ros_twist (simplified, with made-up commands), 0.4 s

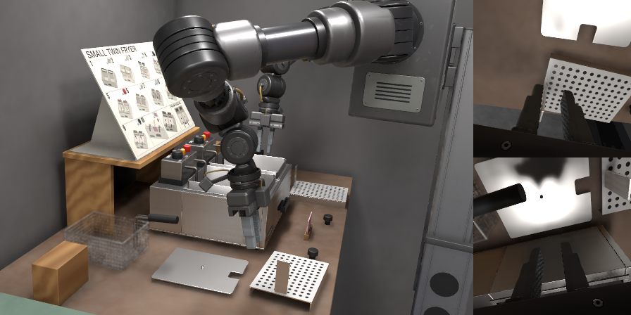R 481 -270 933, -3 21 -98, -99 -14 0, 23. L 272 336 910, -22 -1 -98, 5 -100 0, 23. Base. Camera -56 1235 1378, 37 -88 -29, -91 -40 6

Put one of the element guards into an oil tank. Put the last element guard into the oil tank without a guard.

right_twist: {linear: {x: 0.000, y: 0.000, z: 0.000}, angular: {x: 0.00, y: 0.00, z: 0.00}}
right_gripper: {position: 0.023}
left_twist: {linear: {x: 0.000, y: 0.000, z: 0.000}, angular: {x: 0.00, y: 0.00, z: 0.00}}
left_gripper: {position: 0.023}
cmd_vel: {linear: {x: -0.142, y: 0.000}, angular: {z: 0.005}}
